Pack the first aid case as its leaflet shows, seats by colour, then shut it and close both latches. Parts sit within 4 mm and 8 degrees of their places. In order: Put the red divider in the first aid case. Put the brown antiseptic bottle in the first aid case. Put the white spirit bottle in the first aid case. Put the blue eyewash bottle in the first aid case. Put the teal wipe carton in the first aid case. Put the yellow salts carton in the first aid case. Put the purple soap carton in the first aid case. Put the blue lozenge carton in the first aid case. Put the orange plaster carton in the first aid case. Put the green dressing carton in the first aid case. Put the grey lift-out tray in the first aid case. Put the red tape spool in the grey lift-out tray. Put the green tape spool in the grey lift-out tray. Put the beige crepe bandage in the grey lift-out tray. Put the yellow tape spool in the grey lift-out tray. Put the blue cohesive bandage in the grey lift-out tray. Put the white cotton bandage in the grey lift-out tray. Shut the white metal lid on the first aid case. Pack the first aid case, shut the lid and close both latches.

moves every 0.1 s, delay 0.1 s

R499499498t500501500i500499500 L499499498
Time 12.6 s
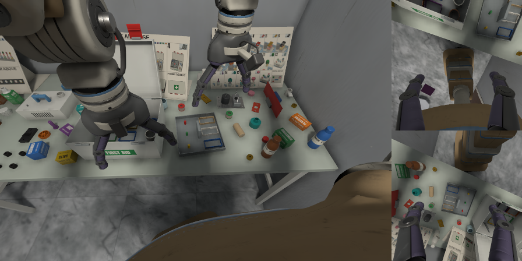C552 R517566329500600500408500461126t500426646i500574647e570490315 L471573291500600500592500538126t500575646i500426647e425493263

R499504504t500512500i500488500e497500500 L490500496e492497496
R499512514e493500500 L476502494e480492489
R498519524t500511499i500489499e489502502 L461504491e470490483
R497525531t500507499i500490499e486509508 L450505489e460495481
R497528535t500506500i500489500e485518515 L446505487e457501481
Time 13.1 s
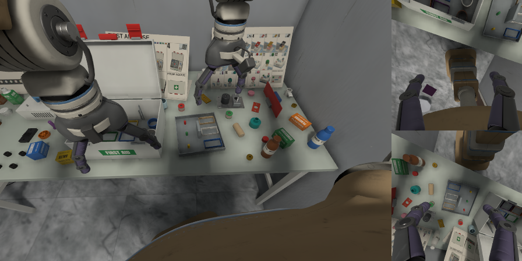C552 R517574339500600499408500461102t500440646i500559647e566492316 L456575288500600500592500538126t500575646i500426647e413490256

R498529537t500505500i500488500e485524518 L447506487e459505481
R499530538t500506500i500488500e483525516 L453505489
R500531537t500507500i500488500 L461504490
R499530536t500508500i500488500 L474502493
R499528535t500508500i500488500e477531513
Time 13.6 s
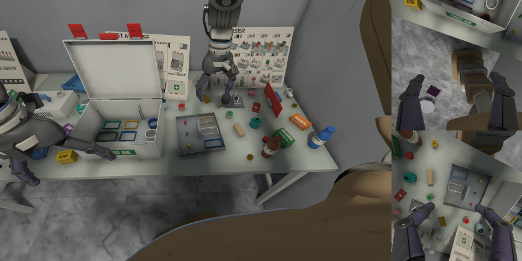C552 R516590359500600499408500461074t500450646i500541647e557504324 L434578283501600500592499538126t500575646i500426647e396493246

R499525531t500508500i500488500e477532511
R500521525t500508500i500488500e479527507
R500513516502500500500t500508500i500488500e485517503
Rt500511500i500488500e492508501
Rt500512500i500495500
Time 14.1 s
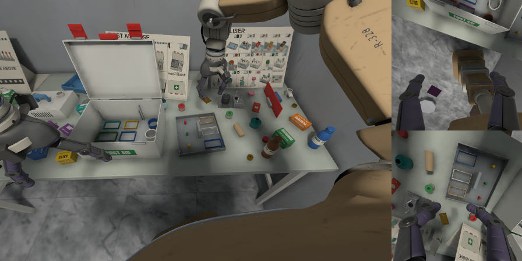C552 R515599370500600500408500461044t500463646i500524647e549514327 L434578283500600500592500538126t500575646i500426647e396493246

Rt500512500i500495500 L500499498
Rt500512500i500497500
R501499499t500501500
Rt500507498i500486496
Rt500505500i500499500 L501498498
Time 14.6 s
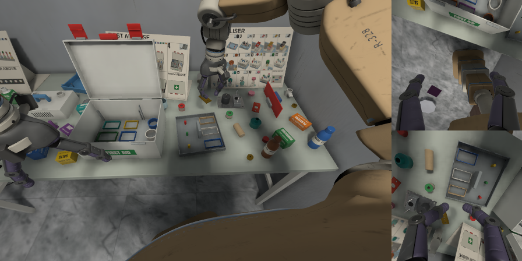C552 R515599371500600500408500461024t500476646i500517646e549514327 L434578283500600500592500538126t500575646i500426647e396493246

Rt500510498i500489496
Rt500502501i500506502 L500498498
hold
Ri500507502
B501499499
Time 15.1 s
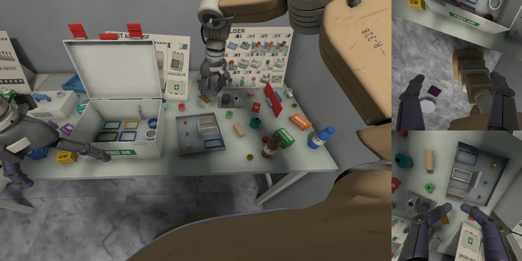C552 R515599371500600500408500461018t500482646i500517647e549514327 L434577283500600500592500538126t500575646i500426647e395493246

B505495494
B511487485
B518478475
B525471466
B531464458
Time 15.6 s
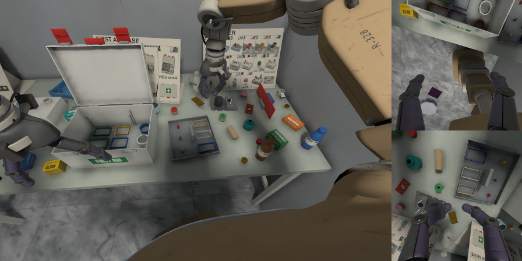C552 R516599371500600500408500461019t500482646i500518647e549515328 L434578284500600500592500538126t500575646i500426647e397493248

B534459453
B537456449
B537455449
B536456451
B534459453
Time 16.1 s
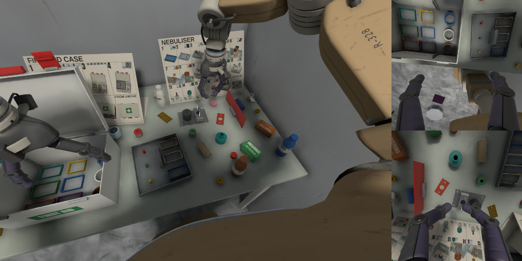C552 R515599370500600500408500461019t500482646i500518646e549514326 L434578283500600500592500538126t500575646i500426647e396493246

B530465459
B524472467
B518479475
B510488486
hold
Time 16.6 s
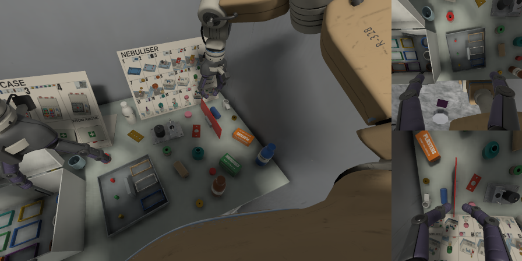C553 R515599370500600500408500461019t500482646i500518646e549514326 L433577282500600500592500538126t500575646i500426647e394492244

hold
hold
hold
hold
hold
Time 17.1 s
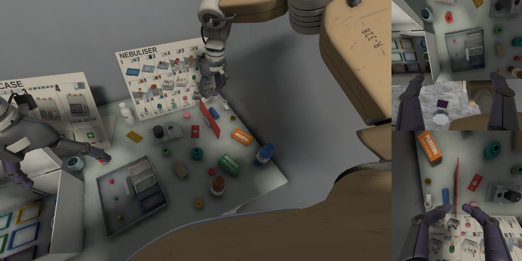C552 R515599371500600500408500461019t500482646i500518646e549514327 L434578283500600500592500538126t500575646i500426647e396493246

hold
hold
R501511496
R502525495e502521507
R502534496
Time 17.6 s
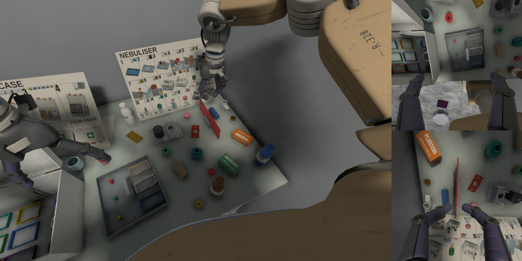C552 R516604370500600500408500461019t500482646i500518646e550518328 L434577283500600500592500538126t500575646i500426647e396493246

R502533498
R501520498
R501506498
R500499498
hold
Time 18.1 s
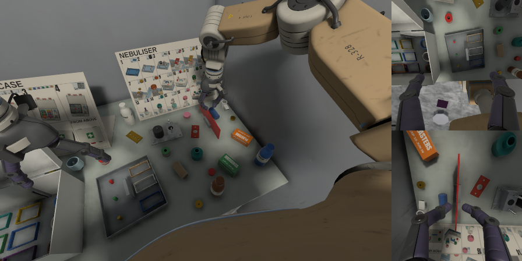C552 R516614370500600500408500461019t500482646i500518646e550524330 L434577283500600500592500538126t500575646i500426647e395493246

hold
hold
R501498498
R501497497
hold
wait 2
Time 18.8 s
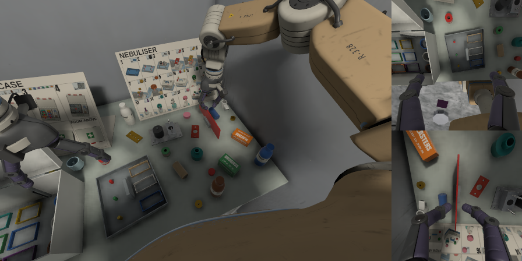C552 R516614369500600500408500461019t500482646i500518646e551524330 L434577283500600500592500538126t500575646i500426647e395493246

R501509498
R501519498
R501524499
R501524499500500500500e494525502
R501521499
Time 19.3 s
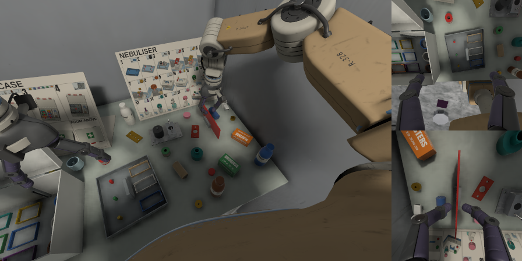C552 R516623369500600500408500461019t500482646i500518646e550531331 L434577283500600500592500538126t500575646i500426647e395493246

R501516498
R500508498
hold
hold
Rt500505500i500495500
hold
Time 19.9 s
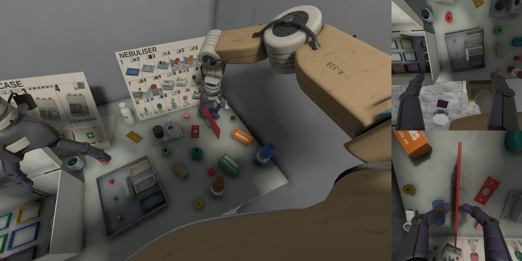C552 R516628369500600500408500461018t500482646i500517647e549535331 L434577283500600500592500538126t500575646i500426647e395492246

Rt500505500i500495500
Rt500505500i500495500
Rt500505500i500495500
Rt500505500i500495500
Rt500505500i500495500
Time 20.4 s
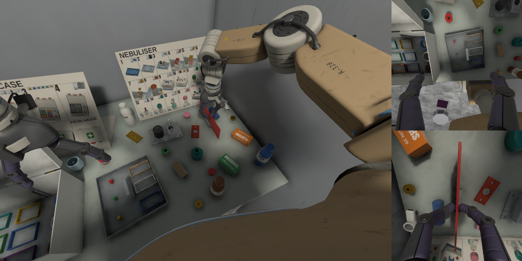C552 R516628369500600500408500461002t500491646i500510647e549535331 L434577283500600500592500538126t500575646i500426647e395492246

Rt500501500i500499500
Rt500509495i500486493
Rt500518490i500473484
Rt500524485i500465476
Ri500466477
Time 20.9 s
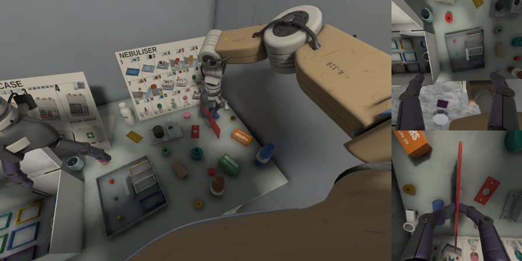C552 R516628369500600500408500461000t500493645i500508646e549535331 L434577283500600500592500538126t500575646i500426647e395492246

hold
Rt500522487
hold
R501496498
R501483498
R501468497
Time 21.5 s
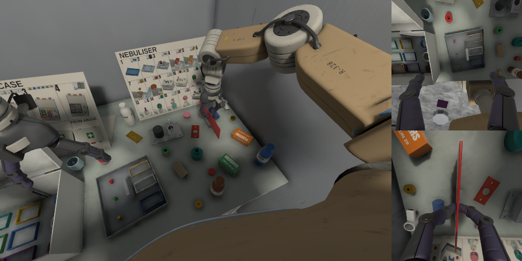C552 R516626369500600500408500461000t500494645i500508646e550533331 L434577283500600500592500538126t500575646i500426647e395492246

R501455497500498500500
R501448497499496500500
R500445497499494500500
R497444495500493500500
R490452486500492499500e489469488
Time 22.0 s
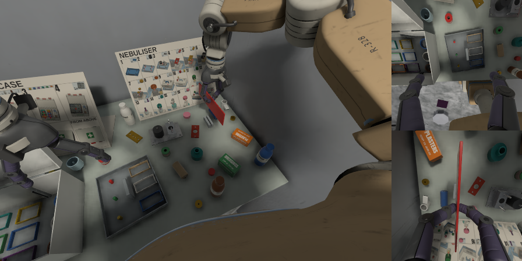C552 R515599369499600500411500454000t500494645i500508646e552517328 L434577283500600500592500538126t500575646i500426647e395492246

R483462477499492499500e487470486
R480477473499494499500
R481491475499495500500
R487497484
hold
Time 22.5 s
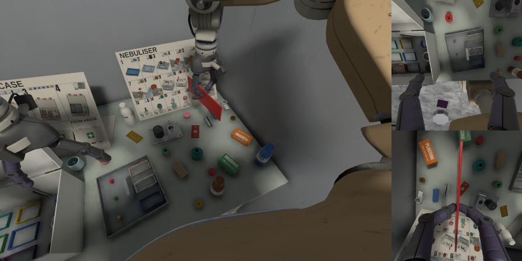C552 R507589358500600500417500445000t500494645i500508646e548508324 L434578283500600500592500538126t500575646i500426647e396493246

R501499498
hold
R501498498
hold
B499503500
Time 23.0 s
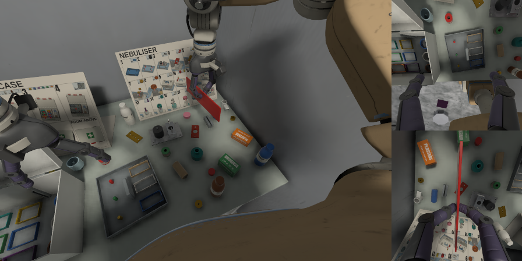C552 R506589358500600499417500445000t500494645i500508646e548508324 L434578283500600500592500538126t500575646i500426647e395493246

B497509500
B495516499
B493522499
B491528500
B488533500
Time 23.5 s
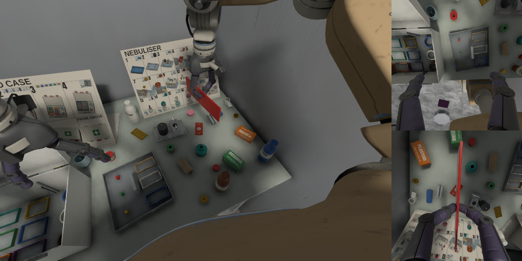C552 R506589358500600499417499445000t500494645i500508646e548508324 L433577283500600500592500538126t500575646i500426647e395493245

B486539499
B485545499
B484550499
B482553499
B481556499
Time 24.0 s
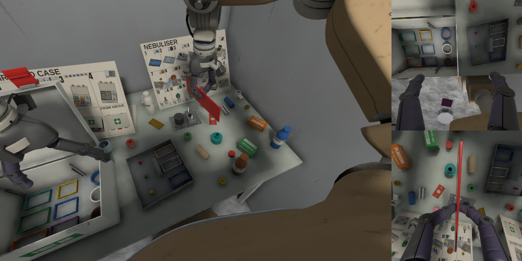C552 R506589358500600499417500445000t500494645i500508646e548508324 L434578283500600500592500538126t500575646i500426647e395493246

B480559499
B480561499
B479563499
B479562499
B478563499
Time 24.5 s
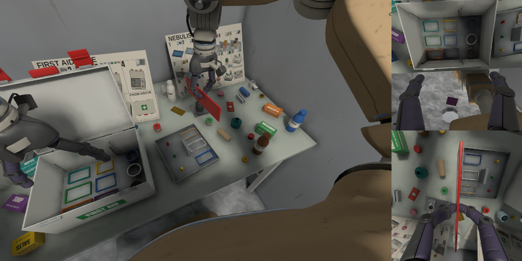C552 R506589358500600499417500445000t500494645i500508646e548508324 L434578283500600500592500538126t500575646i500426647e395493246

B479561499
B480561499
B481559499
B481556499
B482552499
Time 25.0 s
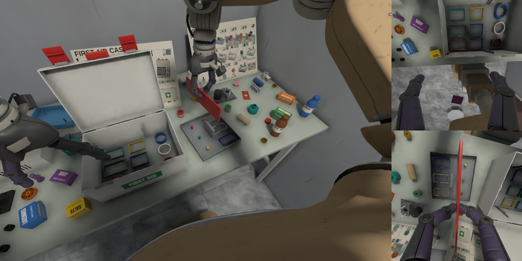C552 R507589358500600499417500445000t500494645i500508646e549508324 L434578283500600500592500538126t500575646i500426647e396493246

B484546499
B486542499
B488538500
B490531500
B491525500
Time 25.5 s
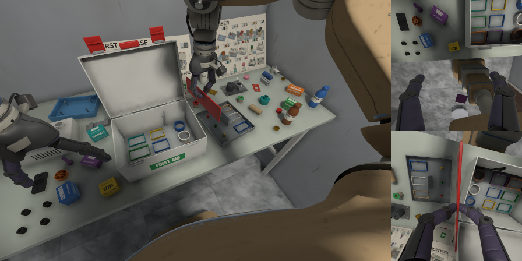C552 R507589358500600499417500445000t500494645i500508646e549508325 L434578283501600500592500538126t500575646i500426647e396493247

B493519499
B496513499
hold
hold
hold
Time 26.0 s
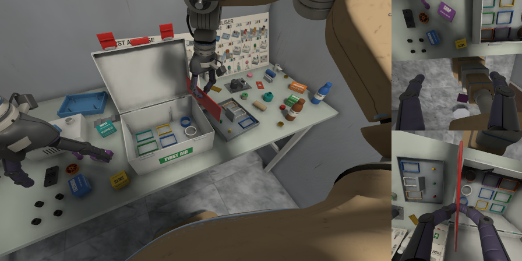C552 R507589358500600499417500445000t500494645i500508646e549508324 L434578283500600500592500538126t500575646i500426647e396493247

hold
hold
hold
hold
hold
R490498494
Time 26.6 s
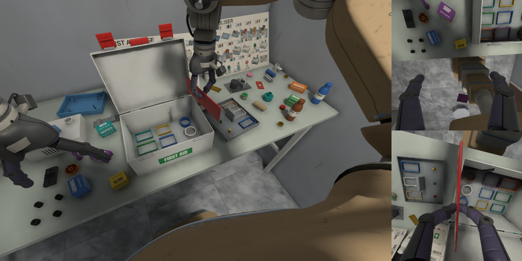C552 R506589358500600499417500445000t500494645i500508646e548508324 L434578283500600500592500538126t500575646i500426647e396493246

R479497488
R469496483e471498489
R463496481500499500500e465498485
R461496481
R463499482
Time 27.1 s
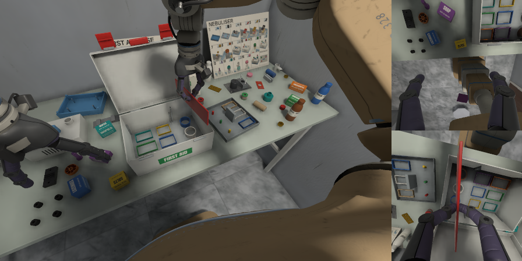C552 R492588352500600499417500444000t500494645i500508646e534507318 L434577283500600500592500538126t500575646i500426647e396493246

R471504485
R478508488
R489512493
R498513497
R502508499
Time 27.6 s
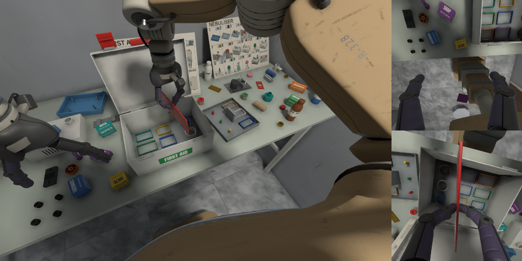C552 R480592346500600499417500444000t500494645i500508646e525512315 L434578283500600500592500538126t500575646i500426647e396493246

hold
hold
hold
hold
hold
R503499498
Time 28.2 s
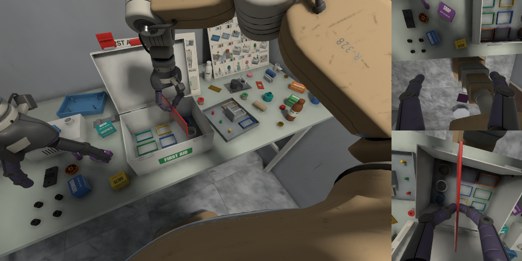C552 R480593346500600499417500444000t500494645i500508646e526513315 L434578283500600500592500538126t500575646i500426647e396493246

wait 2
R502499499
hold
R502498498
R502489495
R503481490
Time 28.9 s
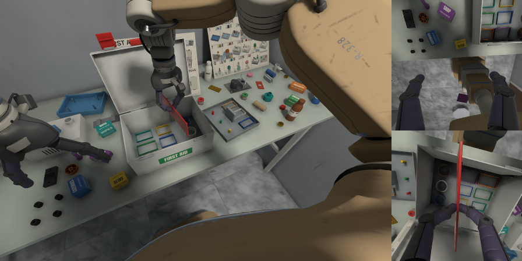C552 R480593346500600499417500444000t500494645i500508646e526511315 L434578283500600500592500538126t500575646i500426647e396493246

R504485478
R505492468501500499500e514485501
R506498468e512489501
R505501472t500521488i500465477e509495502
R503501483e504500502
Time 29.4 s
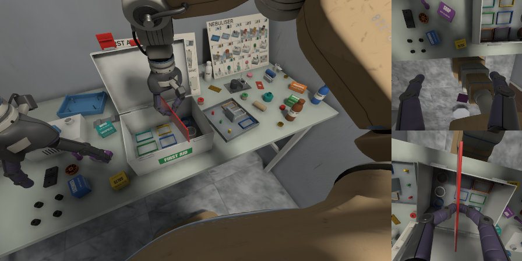C552 R482589334501600501417501444000t500494645i500508646e533505316 L434578283500600500592500538126t500575646i500426647e396493246

hold
hold
hold
hold
B506498501
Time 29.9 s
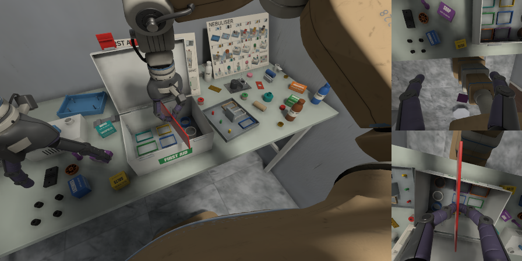C552 R482589331501600500417501444000t500494645i500507646e533505316 L434578283500600500592500538126t500575646i500426647e396493246

B515494502
B524490503
B528489504
B527489503
B521492502
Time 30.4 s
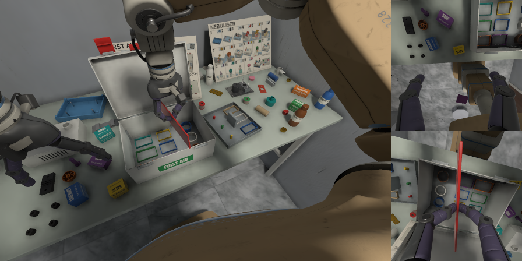C552 R482589332501600500417501444000t500494645i500507646e533505318 L434578284500600500592500538126t500575646i500426647e396493248

R502497495 B511496502
hold
hold
hold
hold
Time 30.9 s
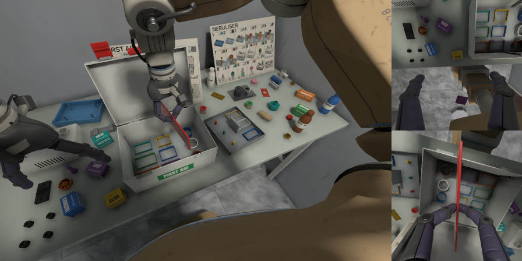C552 R482589331501600500417501444000t500494645i500507646e533505317 L434578283500600500592500538126t500575646i500426647e396493247

hold
hold
hold
hold
hold
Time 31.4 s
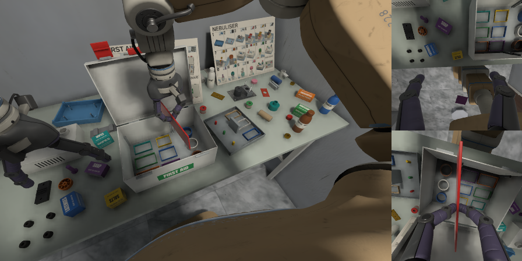C552 R482589331501600500417501444000t500494645i500507646e533505316 L434578283500600500592500538126t500575646i500426647e396493246

hold
R501502499
R500506498500501501500
R500510498
R501510498
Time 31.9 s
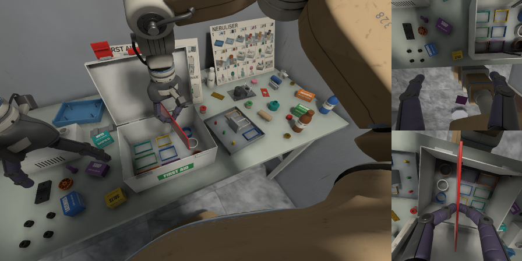C552 R482592331500600500417500445000t500494645i500507646e533507317 L434578283500600500592500538126t500575646i500426647e396493246

R502506499
hold
hold
hold
R501503499499500500500
R501509499
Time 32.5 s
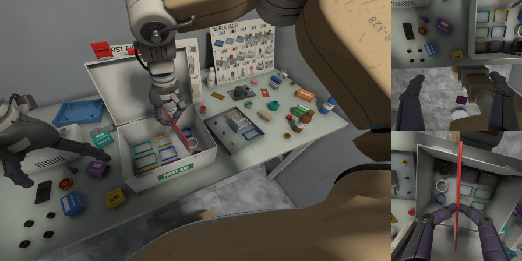C552 R482594331500600499417500445000t500494645i500507646e533509318 L434578283500600500592500538126t500575646i500426647e396493246

R501515499
R501517499500501500500
R501513498501505498500
R500506498502510496500
R500504498503512495500
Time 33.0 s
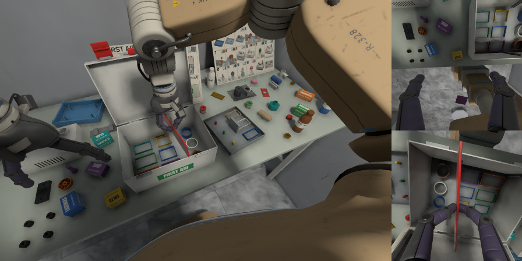C552 R481602331504600500413503451000t500494645i500507646e529514318 L434578283500600500592500538126t500575646i500426647e396493246

R501504499503512495500
R503509499503508494500
R503514499503503494500
R503510499
hold
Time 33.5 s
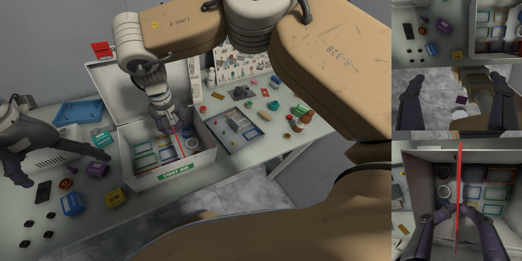C552 R482607331513599504408513462000t500494645i500507646e523518315 L434578283500600500592500538126t500575646i500426647e396493246

hold
hold
R504503500501499499500
R506508501501499498500
R506509500
